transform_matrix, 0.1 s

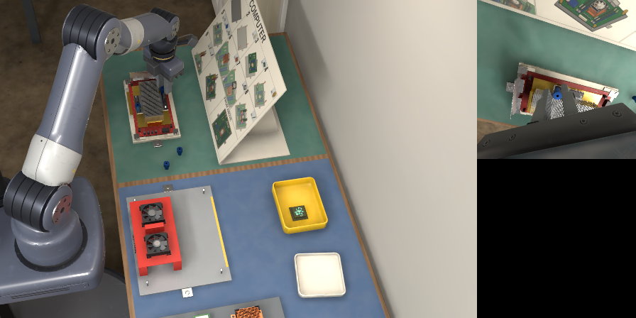R 384 424 878, 0 0 -100, 54 -84 0, 20. Base. Camera 236 -845 2269, 17 57 -80, 98 -21 6
matrix: 0.842 0.540 -0.004 0.384 0.540 -0.842 0.001 0.424 -0.003 -0.003 -1.000 0.878; gripper: 0.020
base: 0.000 0.000 0.000

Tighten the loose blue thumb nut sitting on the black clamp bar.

matrix: 0.543 0.840 -0.004 0.382 0.840 -0.543 -0.002 0.425 -0.004 -0.003 -1.000 0.878; gripper: 0.028
